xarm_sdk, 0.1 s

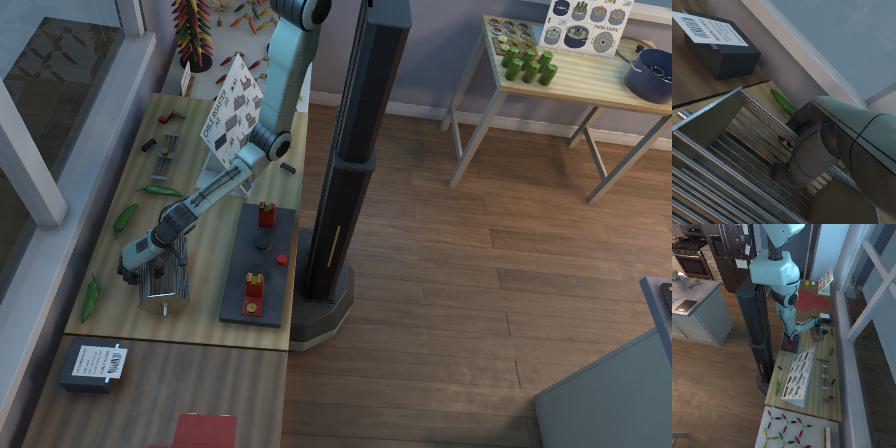R 446 391 48, 0 0 -100, 95 32 0, 41, tips 20 26 149, 27 86 150, 5 86 150, -16 86 145. Base. Camera 62 1051 1352, -10 -57 -81, -99 -3 15
arm.set_servo_cartesian([445.6, 390.8, 48.2, 179.8, -0.1, 108.5])
arm.set_gripper_position(303)
arm.move_thumb(19.7, 25.7, 148.6)
arm.move_index(27.0, 86.1, 149.8)
arm.move_middle(5.2, 85.7, 149.8)
arm.move_ring(-16.3, 86.4, 145.5)
base.move(0.0, 0.0, 0.0)

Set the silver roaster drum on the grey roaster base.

arm.set_servo_cartesian([445.6, 390.9, 48.0, 179.8, -0.1, 108.5])
arm.set_gripper_position(245)
arm.move_thumb(19.7, 29.3, 148.6)
arm.move_index(26.9, 81.1, 149.8)
arm.move_middle(5.2, 80.7, 149.8)
arm.move_ring(-16.3, 81.3, 145.5)
